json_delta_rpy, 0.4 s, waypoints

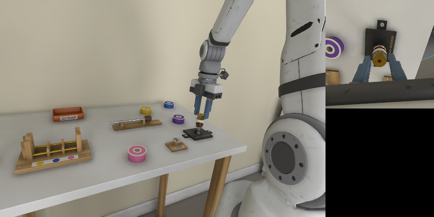R 326 -343 89, 0 0 -100, -93 36 0, 34. Base. Camera 150 290 324, 45 -83 -34, -86 -50 9

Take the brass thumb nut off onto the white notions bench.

{"arm": {"position": {"x": 0.2, "y": 0.1, "z": -0.1}, "rotation": {"roll": 0.0, "pitch": 0.0, "yaw": -56.5}}}
